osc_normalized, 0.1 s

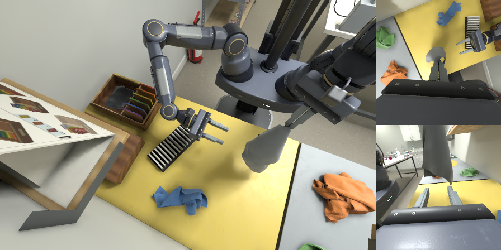R 471 -79 166, -2 99 -13, 100 2 -1, 46. L 458 73 384, 29 -15 -95, -43 -90 1, 2. Base. Camera 740 -70 801, -36 -21 -91, -43 90 -4

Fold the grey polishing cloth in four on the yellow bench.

[-0.002, 0.003, 0.005, 0.007, -0.002, 0.000, 0.16, -0.002, -0.002, -0.001, -0.002, 0.012, 0.082, 0.94, 0.000, 0.000, 0.000]
